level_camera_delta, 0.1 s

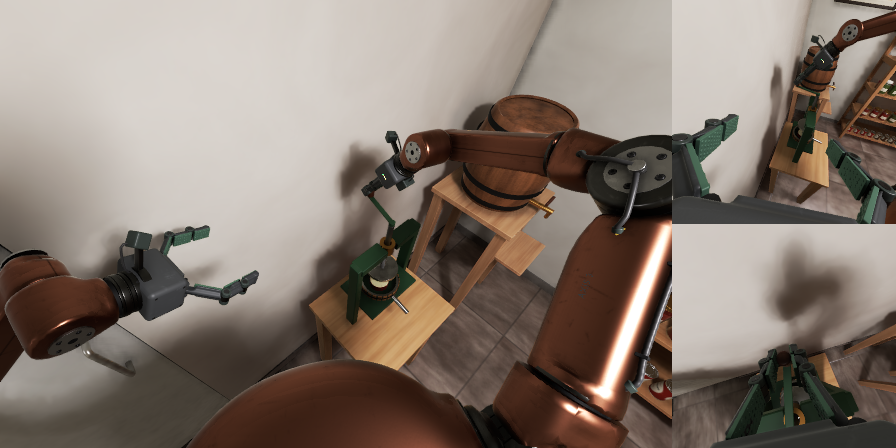R 106 609 650, -33 84 44, 79 0 61, 21. L -208 490 335, 53 47 70, 76 11 -65, 138. Camera 1863, 0 77 64, 100 0 0

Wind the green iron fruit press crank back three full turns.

R455499442498500500494 L501499498500500500500
